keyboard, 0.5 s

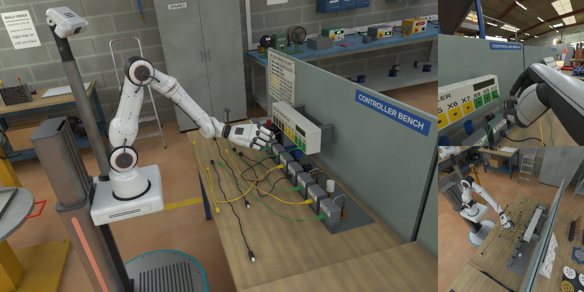R 168 662 1243, 77 60 20, 53 -43 -73, 2, tips 24 50 155, 25 85 157, 9 61 105, -14 57 94, -30 55 84. Base. Camera 912, -5 47 88, 99 11 0

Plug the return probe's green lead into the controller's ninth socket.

> a81 f24 w46 k1 q20 j4 x1
